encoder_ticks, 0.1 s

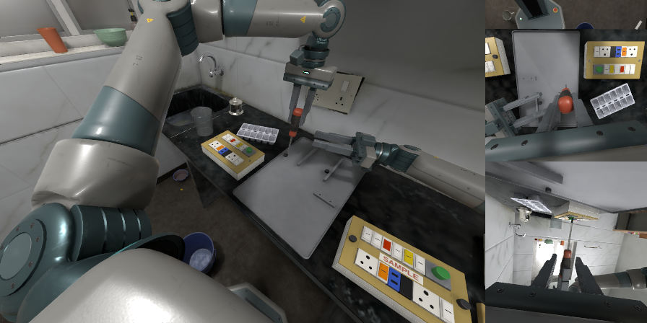R joints 81 28 -97 77 5 51 -105, 656 77 1036, -17 98 0, -98 -17 0, 46. L joints 119 29 -107 89 -65 89 51, 637 161 1096, 0 0 -100, 7 100 0, 29. Torso joints 660. Base. Camera 125 45 1387, 59 39 -71, 55 -84 0
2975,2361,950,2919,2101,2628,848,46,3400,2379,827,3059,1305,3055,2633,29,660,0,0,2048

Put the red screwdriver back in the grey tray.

2975,2361,950,2919,2101,2628,848,46,3397,2323,818,3017,1319,3036,2791,19,660,0,0,2048
